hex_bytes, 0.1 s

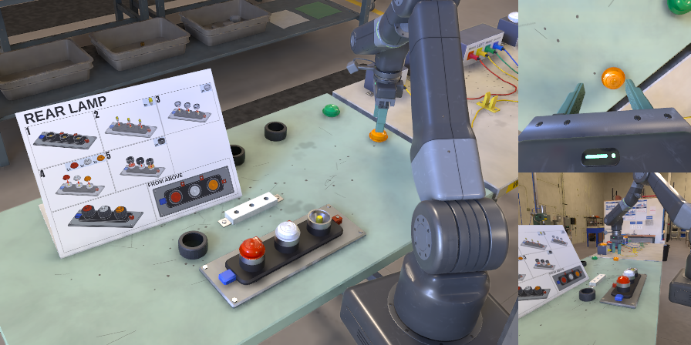R 334 771 1276, 0 100 -1, 10 1 99, 67. Base. Camera 1700, 1 60 80, 100 -2 0

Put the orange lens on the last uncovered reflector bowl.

7F483283E80080080063C800800800
